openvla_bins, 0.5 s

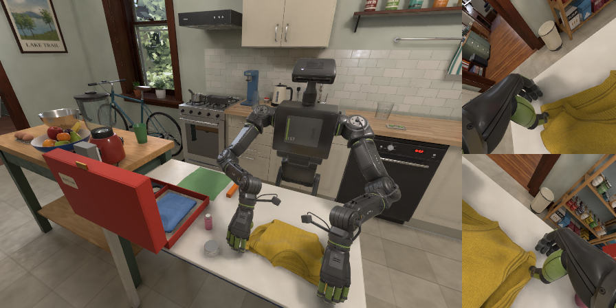R 51 335 771, 3 86 51, -41 47 -78, 36, tips 15 21 124, 21 73 125, 4 73 125, -13 73 122, -28 75 109. L 282 406 636, 2 86 51, 42 -47 78, 36, tips 15 -21 124, 21 -73 125, 4 -73 125, -12 -73 122, -28 -75 109. Base. Camera 1469, 1 -89 -45

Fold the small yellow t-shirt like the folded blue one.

128 134 131 128 128 128 96 128 128 128 128 128 128 128 128 128 128 128 128 128 128 128 128 134 131 128 126 127 96 128 128 128 129 129 129 128 128 128 128 128 128 128 128 128 128 128 128
